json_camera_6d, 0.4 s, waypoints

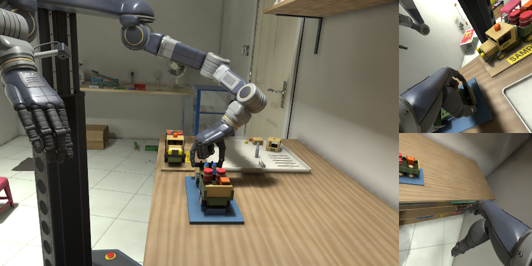R -281 23 546, -6 96 27, 80 21 -57, 96, tips 15 -12 123, 21 106 124, 4 106 125, -13 107 122, -28 104 102. L 21 93 890, -7 96 27, 99 3 13, 44, tips 15 -6 124, 16 -86 125, 6 -45 63, -10 -43 56, -22 -42 51. Base. Camera 387, 6 -96 -27
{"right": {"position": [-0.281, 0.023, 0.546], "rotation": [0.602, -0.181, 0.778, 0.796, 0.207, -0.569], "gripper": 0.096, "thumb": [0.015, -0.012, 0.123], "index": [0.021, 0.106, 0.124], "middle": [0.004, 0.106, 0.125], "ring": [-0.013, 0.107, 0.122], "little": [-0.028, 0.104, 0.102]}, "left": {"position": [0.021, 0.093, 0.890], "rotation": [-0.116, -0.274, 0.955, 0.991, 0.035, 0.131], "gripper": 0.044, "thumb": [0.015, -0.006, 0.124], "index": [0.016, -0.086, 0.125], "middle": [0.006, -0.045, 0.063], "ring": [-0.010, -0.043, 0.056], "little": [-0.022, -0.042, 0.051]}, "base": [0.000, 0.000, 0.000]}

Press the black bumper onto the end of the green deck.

{"right": {"position": [-0.280, 0.024, 0.545], "rotation": [0.602, -0.180, 0.778, 0.796, 0.209, -0.568], "gripper": 0.096, "thumb": [0.015, -0.012, 0.123], "index": [0.021, 0.106, 0.124], "middle": [0.004, 0.106, 0.125], "ring": [-0.013, 0.107, 0.122], "little": [-0.028, 0.104, 0.102]}, "left": {"position": [0.021, 0.107, 0.889], "rotation": [-0.115, -0.274, 0.955, 0.991, 0.033, 0.129], "gripper": 0.029, "thumb": [0.018, -0.051, 0.114], "index": [0.019, -0.043, 0.114], "middle": [0.006, -0.045, 0.063], "ring": [-0.011, -0.043, 0.056], "little": [-0.022, -0.042, 0.051]}, "base": [0.000, 0.000, 0.000]}
